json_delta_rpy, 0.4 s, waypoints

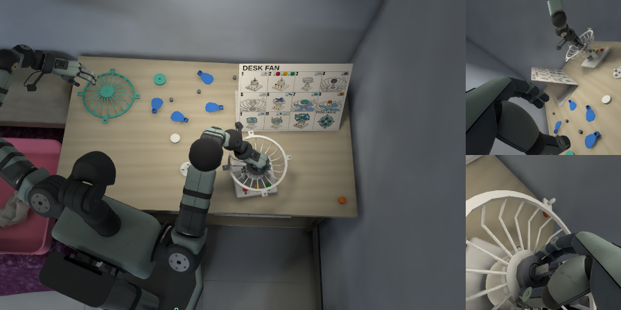R 485 -299 136, 0 -4 -100, 8 -100 4, 41, tips 12 11 104, 21 64 105, 6 65 106, -9 36 47. L 463 332 313, 14 -37 -92, -33 86 -39, 52, tips 12 -7 104, 20 -72 105, 5 -72 105, -8 -34 55. Base. Camera -69 -347 1580, 36 9 -93, 37 -93 5

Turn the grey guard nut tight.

{"right": {"position": {"x": -0.1, "y": 0.7, "z": 5.8}, "rotation": {"roll": 0.0, "pitch": -0.3, "yaw": 0.7}, "grip": 0.33, "thumb": {"thumb_x": 0.6, "thumb_y": 4.0, "thumb_z": -0.5}, "index": {"index_x": -0.5, "index_y": -2.4, "index_z": -0.5}, "middle": {"middle_x": 0.0, "middle_y": -2.4, "middle_z": -0.5}, "ring": {"ring_x": 0.0, "ring_y": -0.5, "ring_z": 0.1}}, "left": {"position": {"x": -0.1, "y": 0.4, "z": -0.2}, "thumb": {"thumb_x": 0.1, "thumb_y": -0.3, "thumb_z": 0.0}, "index": {"index_x": 0.0, "index_y": 0.7, "index_z": 0.0}, "middle": {"middle_x": 0.0, "middle_y": 0.4, "middle_z": 0.0}, "ring": {"ring_x": 0.0, "ring_y": -0.1, "ring_z": -0.5}}, "base": {"forward": 0.1, "left": -0.1, "turn_left": 0.0}}
